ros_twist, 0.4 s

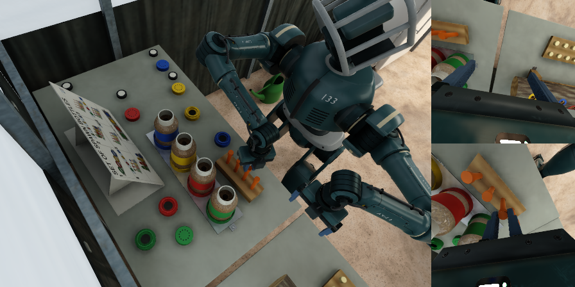R 361 43 137, -1 0 -100, -91 41 0, 19. L 369 278 242, 0 0 -100, 0 100 0, 110. Base. Camera 798 262 996, -39 -36 -85, -80 59 12

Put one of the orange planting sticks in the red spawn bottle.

right_twist: {linear: {x: 0.048, y: -0.027, z: 0.187}, angular: {x: 0.00, y: 0.00, z: 0.00}}
right_gripper: {position: 0.016}
left_twist: {linear: {x: 0.000, y: 0.000, z: 0.000}, angular: {x: 0.00, y: 0.00, z: 0.00}}
left_gripper: {position: 0.110}
cmd_vel: {linear: {x: 0.000, y: 0.000}, angular: {z: 0.000}}
